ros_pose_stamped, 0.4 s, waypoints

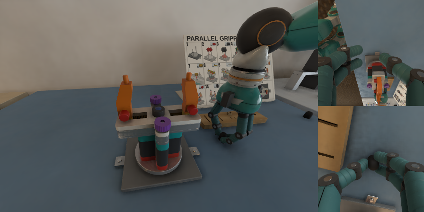R 400 -228 22, 0 0 -100, -94 -33 0, 7, tips 0 -12 145, 12 12 146, -12 13 147. L 343 253 224, 0 -31 -95, 100 -7 2, 26, tips 0 22 145, 12 -21 146, -12 -21 146. Base. Head -9 30. Camera 197 -15 249, 85 -14 -51, -16 -99 0
right_pose: {position: {x: 0.3996, y: -0.2281, z: 0.0217}, orientation: {x: -0.817, y: 0.577, z: -0.002, w: 0.000}}
right_gripper: {position: 0.0075}
right_thumb: {thumb_x: 0.0000, thumb_y: -0.0120, thumb_z: 0.1452}
right_index: {index_x: 0.0115, index_y: 0.0125, index_z: 0.1458}
right_middle: {middle_x: -0.0115, middle_y: 0.0128, middle_z: 0.1467}
left_pose: {position: {x: 0.3427, y: 0.2527, z: 0.2241}, orientation: {x: 0.723, y: 0.673, z: -0.105, w: 0.114}}
left_gripper: {position: 0.0255}
left_thumb: {thumb_x: 0.0000, thumb_y: 0.0217, thumb_z: 0.1452}
left_index: {index_x: 0.0115, index_y: -0.0208, index_z: 0.1465}
left_middle: {middle_x: -0.0115, middle_y: -0.0211, middle_z: 0.1462}
base: {forward: 0.0000, left: 0.0000, turn_left: 0.000}
head: {pan: -0.162, tilt: 0.532}

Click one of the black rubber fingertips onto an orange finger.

right_pose: {position: {x: 0.4000, y: -0.2281, z: 0.0558}, orientation: {x: -0.817, y: 0.577, z: -0.002, w: 0.001}}
right_gripper: {position: 0.0000}
right_thumb: {thumb_x: 0.0000, thumb_y: -0.0020, thumb_z: 0.1412}
right_index: {index_x: 0.0115, index_y: 0.0072, index_z: 0.1435}
right_middle: {middle_x: -0.0115, middle_y: 0.0037, middle_z: 0.1427}
left_pose: {position: {x: 0.3424, y: 0.2526, z: 0.2242}, orientation: {x: 0.723, y: 0.673, z: -0.105, w: 0.114}}
left_gripper: {position: 0.0244}
left_thumb: {thumb_x: 0.0000, thumb_y: 0.0214, thumb_z: 0.1452}
left_index: {index_x: 0.0115, index_y: -0.0209, index_z: 0.1464}
left_middle: {middle_x: -0.0115, middle_y: -0.0212, middle_z: 0.1462}
base: {forward: 0.0000, left: 0.0001, turn_left: 0.000}
head: {pan: -0.160, tilt: 0.532}
